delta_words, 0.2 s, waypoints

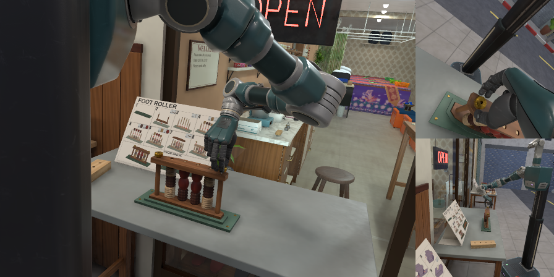R 73 322 845, 2 100 3, -45 4 -89, 29, tips 15 25 125, 23 68 126, 7 70 126, -10 41 66, -22 39 59. Base. Camera 504, 3 28 96, 100 -9 0

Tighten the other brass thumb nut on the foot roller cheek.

R down 6 away 1 tipaway 0 close 10t500505500i500495500m500492499r500500498l500500500 B500500500
